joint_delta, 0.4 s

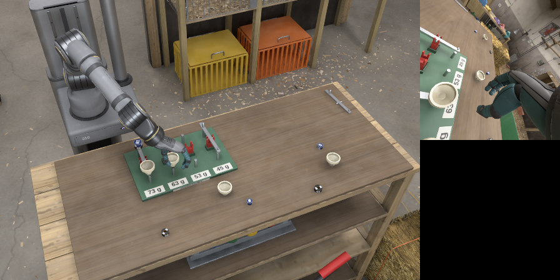R joints 8 29 27 84 19 41 -60, 556 191 149, 7 -1 -100, 50 86 3, 33, tips 13 16 104, 20 62 106, 5 62 105. Torso joints 532. Base. Camera 1419 -42 1160, -65 26 -72, 38 93 -1

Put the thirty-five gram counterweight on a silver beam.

R417688334274430465761501t500500500i500500500m500500500 B500500500
